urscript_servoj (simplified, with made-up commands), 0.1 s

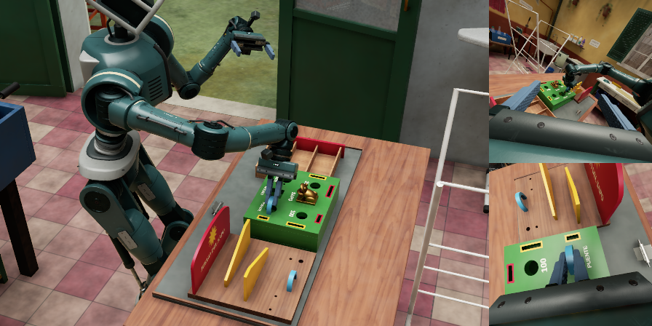R joints 87 28 -106 81 -102 103 159, 488 -254 917, -15 -53 -84, -96 27 0, 12. L joints 16 28 23 119 -73 85 -24, 410 221 1160, 34 -94 -7, -91 -35 23, 110. Torso joints 428. Base. Camera 523 -1678 2034, -7 82 -57, 100 8 0
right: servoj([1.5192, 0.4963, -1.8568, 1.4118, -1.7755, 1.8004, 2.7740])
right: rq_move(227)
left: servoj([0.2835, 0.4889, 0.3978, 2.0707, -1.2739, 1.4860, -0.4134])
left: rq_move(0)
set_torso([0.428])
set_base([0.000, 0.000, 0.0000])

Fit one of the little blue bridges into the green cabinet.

right: servoj([1.5156, 0.4950, -1.8591, 1.4078, -1.7769, 1.7972, 2.7723])
right: rq_move(239)
left: servoj([0.2857, 0.4892, 0.3957, 2.0695, -1.2750, 1.4855, -0.4124])
set_base([0.000, 0.000, -0.0001])
